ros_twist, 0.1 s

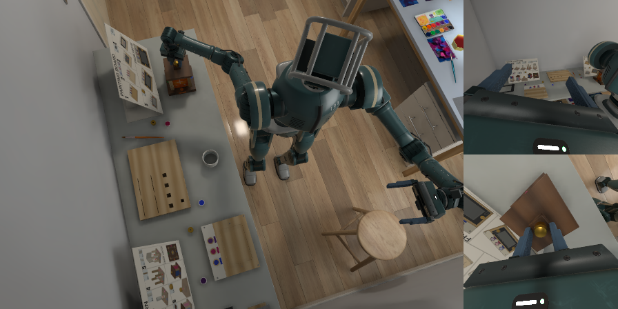R -385 -498 180, 0 0 -100, 42 91 0, 35. L 503 140 578, -9 -99 -7, -97 11 -24, 110. Base. Camera 561 -428 1571, -29 8 -95, 18 98 3

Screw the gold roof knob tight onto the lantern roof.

right_twist: {linear: {x: -0.007, y: -0.002, z: 0.003}, angular: {x: 0.01, y: 0.01, z: 2.23}}
right_gripper: {position: 0.035}
left_twist: {linear: {x: 0.000, y: 0.000, z: 0.000}, angular: {x: 0.00, y: 0.00, z: 0.00}}
left_gripper: {position: 0.110}
cmd_vel: {linear: {x: 0.000, y: 0.000}, angular: {z: 0.00}}
